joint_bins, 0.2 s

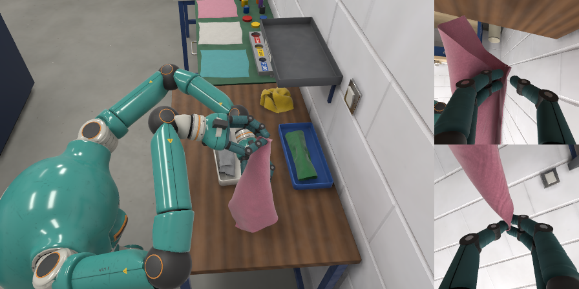R joints 143 47 -56 98 49 -102 -1, 582 -21 450, 95 1 -30, 9 94 32, 0, tips 0 -6 143, 12 7 145, -12 6 145. L joints 127 72 -92 93 -22 32 31, 612 26 199, 25 -88 -41, 96 27 0, 11, tips 0 14 145, 12 -13 146, -12 -14 146. Torso joints 366. Base. Camera 449 -577 1045, 3 68 -74, 100 -6 -1

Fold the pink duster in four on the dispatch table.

128 128 128 128 128 128 128 0 128 128 128 128 128 128 128 128 128 128 128 128 129 128 128 128 11 128 126 129 128 130 129 128 130 129 128 128 128 128
